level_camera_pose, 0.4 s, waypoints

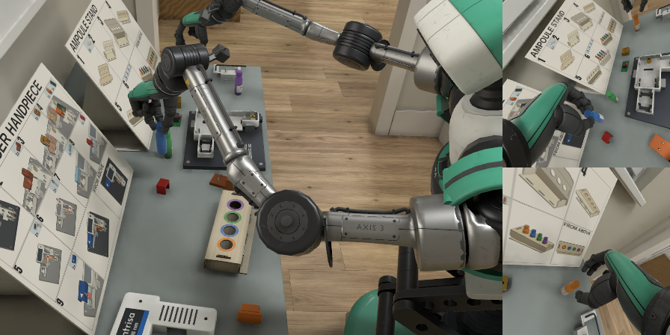R -131 627 1287, -12 99 8, -84 -15 52, 40, tips 15 19 125, 24 74 125, 6 75 126, -10 41 66, -21 39 60. L -150 581 842, 0 100 1, 71 1 -70, 10, tips 15 -33 124, 24 -57 125, 6 -58 125, -10 -40 59, -21 -40 53. Base. Camera 723, 4 63 78, 100 -6 0
R467657572488599508416485552040t500500500i500500500m500500500r500500500l500500500 L462645461500600501571501430010t500500500i500500500m500500500r500500500l500500500 B500500500

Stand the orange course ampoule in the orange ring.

L477640442500600500575500434000t501487496i498508498m500505498r500499497l500499498
